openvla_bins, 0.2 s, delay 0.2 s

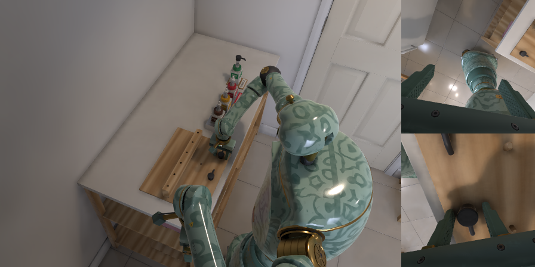R 97 104 1558, -3 63 77, -92 -32 23, 47. L -23 288 905, -3 63 78, 15 -76 63, 110. Base. Camera 1292, 3 -63 -77

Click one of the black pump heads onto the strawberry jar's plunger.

128 128 128 128 128 128 31 128 128 128 128 128 128 255 128 128 128
